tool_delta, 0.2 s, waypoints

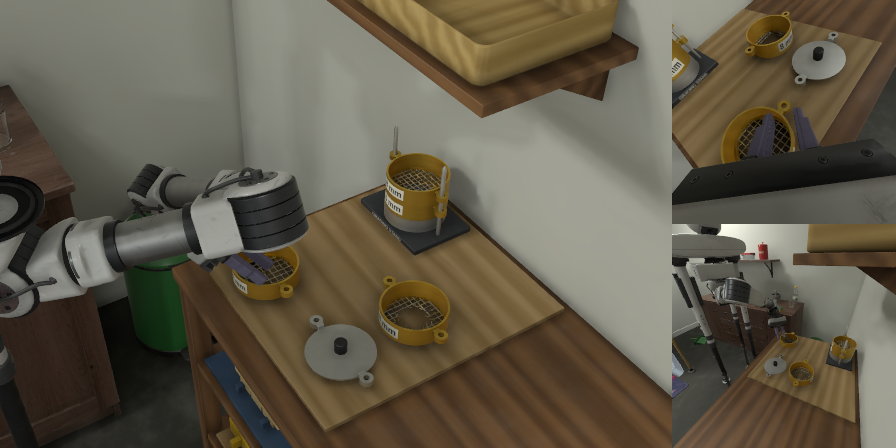R -120 1056 1102, 75 63 -17, -22 0 -98, 28. Camera 1138, 0 65 76, 100 0 0

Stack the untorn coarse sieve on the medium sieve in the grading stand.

R495503500499500500500
